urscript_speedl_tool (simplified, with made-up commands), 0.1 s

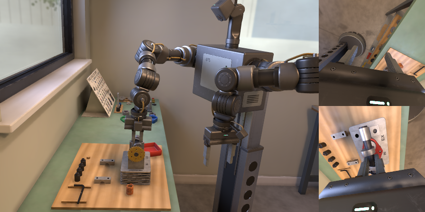R -65 515 1078, -2 100 0, 100 2 5, 18. L 230 454 853, 0 100 0, -96 0 -29, 80. Base. Camera 1533, 2 30 95, 100 -6 0

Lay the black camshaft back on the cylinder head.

right: speedl(in_tool([-0.001, -0.003, 0.023, 0.00, 0.00, 0.00]), a=5)
right: rq_move(237)
left: speedl(in_tool([0.000, 0.000, 0.000, 0.00, 0.00, 0.00]), a=5)
left: rq_move(69)
set_base([0.000, 0.000, 0.00])
